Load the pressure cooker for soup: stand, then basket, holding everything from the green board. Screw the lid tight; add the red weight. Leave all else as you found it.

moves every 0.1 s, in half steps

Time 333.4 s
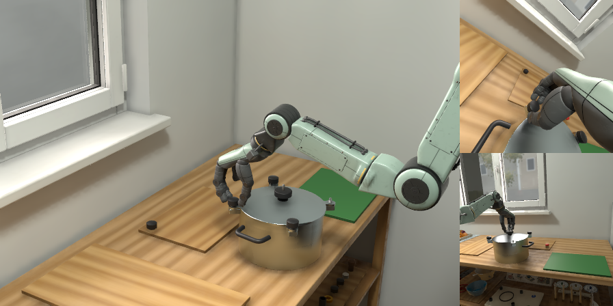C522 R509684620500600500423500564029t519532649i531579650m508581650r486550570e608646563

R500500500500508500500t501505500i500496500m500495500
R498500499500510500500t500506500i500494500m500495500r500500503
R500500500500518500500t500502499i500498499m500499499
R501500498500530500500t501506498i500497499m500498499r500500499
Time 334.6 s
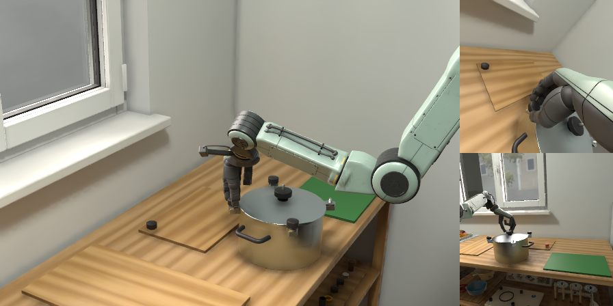C522 R508684620500600500498500600021t515536648i532575649m508578650r487549572e594641562

Rt510510498r500501497
hold
Rt507508498i498497499m499495498
R502500501500498500500t502503500i499499500m500498500r500500501
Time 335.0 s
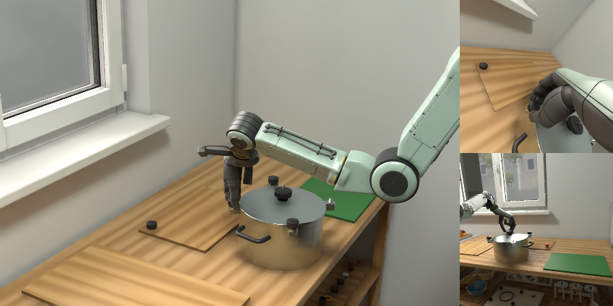C522 R508684620500600500498500600022t516536648i532576649m508578650r487550569e593641562

R502500501500496500500t499500500i500501500m500501500r500500502
R502498501500492500500t500499500
R502500501500484500500i500501500m500501500
R502500501500466500500t501499500i500501500m500502500
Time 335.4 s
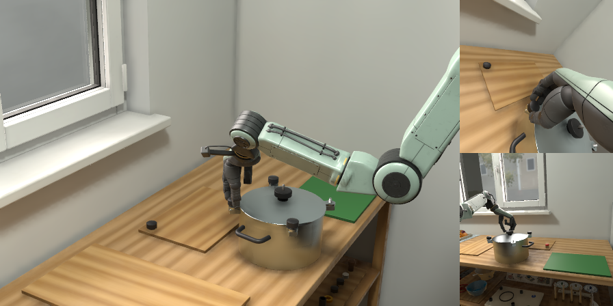C522 R508684620501600500490500600025t515534648i532577650m508579650r487550571e595642562

R502500501500448500500t500497500i500503500m500504500
R500500500499440502500i500503500m500503500
R500500500499438502500t500497500i500502500r500499501
R502500501499438502500t502499500r500499504
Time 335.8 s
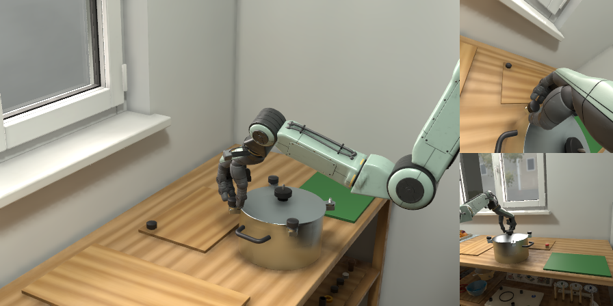C522 R509685620501600500450500586031t515531649i532580650m508582650r487550571e604645562

R502498501499440502500t503500500i499501500r500499506
R500498500500440500500t503500500r500499506
R499498502500440500500t502500500r500500504
R501500503499440502500r500500503
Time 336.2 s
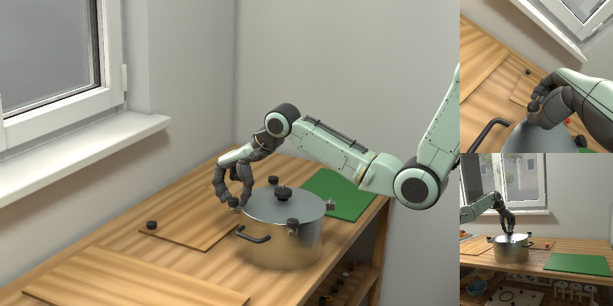C522 R509684620501600500416501555032t518531649i531581650m508582650r487548578e608645564

R501500503499444502500t501500500
R499500502499464502500
hold
R501500498
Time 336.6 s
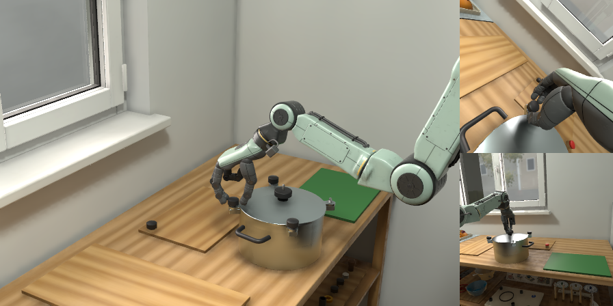C522 R509684620500600500404500529032t519531649i531581650m508582650r487548580e607645567

hold
hold
hold
R502502501500504500500t500503500i500497500m500496499
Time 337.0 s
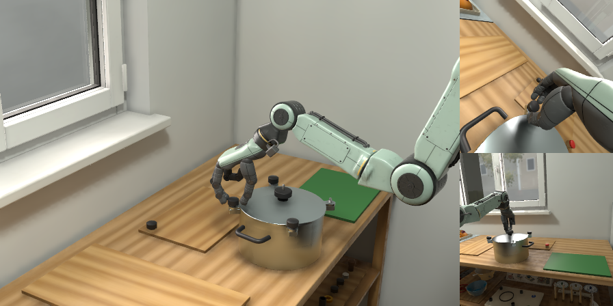C522 R509684620500600500405500530032t519531649i531581650m508582650r487548580e607645567

R500502500500506500500t500505500i500496500m500494499
R500500500500506500500i500496500m500494500
R500498500500506500500t500504500i500495500m500495500
R500500500500508500500t501507498i499497499m500497499
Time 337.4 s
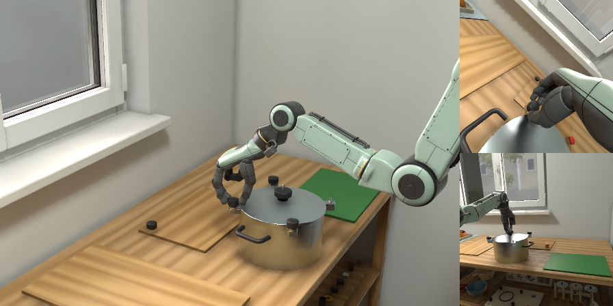C522 R509684620500600500406500535024t519534649i531578650m509577650r487548580e608645567

R501500498500510500500t502523492i498489496m499490495r500500497
R501500498500514500500t505537485i497482494m499483492r500500496
R500498500500518500500t506540483i497480493m499481491
R500498500500528500500t506540483i497479493m499480491r500500497
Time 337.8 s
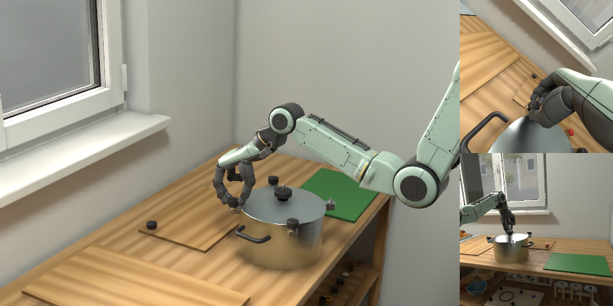C522 R509685620500600500411500546020t518538648i531577650m509576649r487549576e608645565

R500498500500536500500r500500497
R500498500502540501500t508539483r500500497
R500498500503542499500t511539482m498479490r500501497
R501498503501542498500r500501497
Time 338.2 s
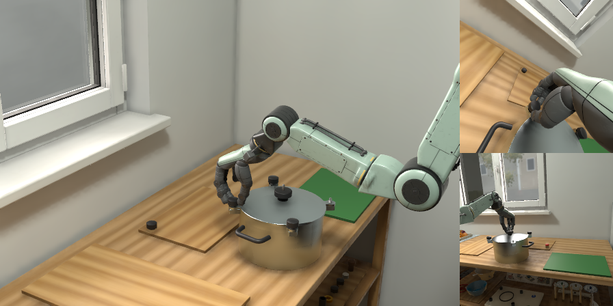C522 R508685620500600500429500571018t512539647i531574649m508577650r487549572e608646563

R501498503500542500500
R501496503500542500500t516538483r500501497
R502496501500542500500
R503496499500542500500t518538483m499478489r500501498
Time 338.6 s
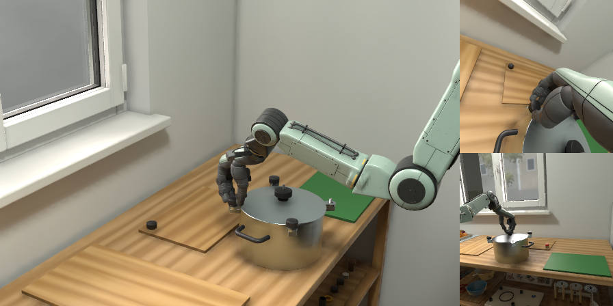C522 R508685620500600500454500589017t510539647i532574649m508577650r487550569e604645562

R503496499501542498500
R503496499501542498500t520538483r500501499
R503496499500544500500
R503496499500544500500t522538483i496482493m500476489
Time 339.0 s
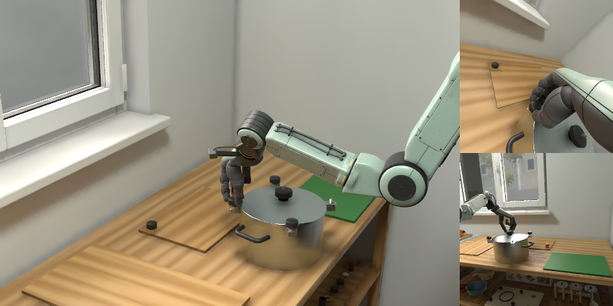C522 R508685620499600500483500599016t509540646i532573649m507578650r487551568e599643562

R504496497501542498500
R504496497501526498500t525538483
hold
Rt527538482i495482492m498475488
